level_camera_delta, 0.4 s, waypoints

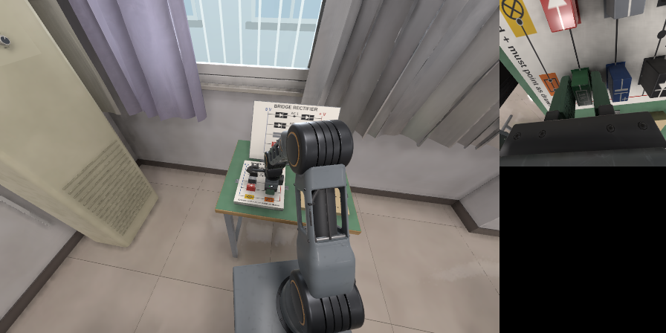R 94 665 480, 0 100 0, 17 0 99, 25. Base. Camera 1529, 0 73 68, 100 0 0

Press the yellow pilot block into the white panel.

R506473498500500500505 B500500500
